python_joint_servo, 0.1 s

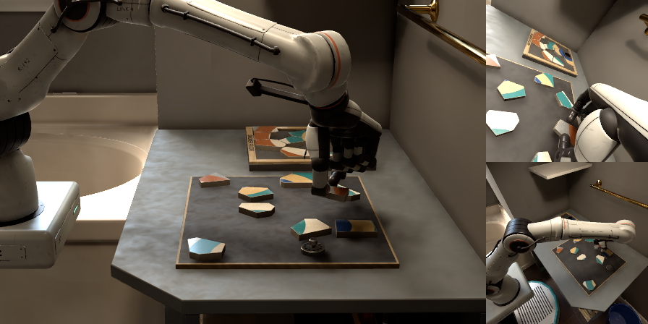R joints 26 39 67 11 91 -125, 698 -164 59, 1 -1 -100, 47 88 0, 13, tips 24 43 155, 25 90 156, 9 64 89, -14 61 79, -31 59 72. Torso joints 381. Base. Camera 520 -1418 535, 2 95 -32, 100 -2 0
arm.servo_j([0.455, 0.674, 1.166, 0.196, 1.582, -2.180])
arm.gripper.move(0.013)
arm.move_thumb(0.024, 0.043, 0.155)
arm.move_index(0.025, 0.090, 0.156)
arm.move_middle(0.009, 0.064, 0.089)
arm.move_ring(-0.014, 0.061, 0.079)
arm.move_little(-0.031, 0.059, 0.072)
torso.move(0.381)
base.move(0.000, 0.000, 0.000)

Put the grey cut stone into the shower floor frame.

arm.servo_j([0.373, 0.602, 1.283, 0.193, 1.594, -2.251])
arm.gripper.move(0.000)
arm.move_thumb(0.025, 0.057, 0.149)
arm.move_index(0.027, 0.077, 0.151)
arm.move_ring(-0.014, 0.062, 0.079)
